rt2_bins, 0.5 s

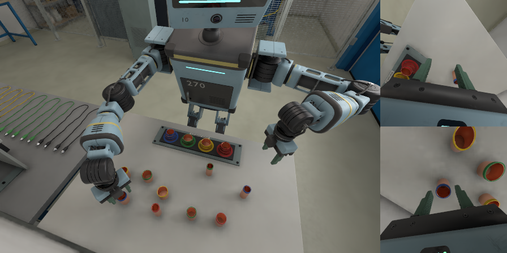R 664 -182 64, -1 0 -100, -87 49 1, 54. L 368 330 154, 1 -1 -100, 87 49 0, 58. Base. Camera 801 143 727, -62 -20 -75, -31 95 0

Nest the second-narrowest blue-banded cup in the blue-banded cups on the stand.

0 128 128 123 126 128 128 197 128 128 128 128 128 128 121 128 128 128
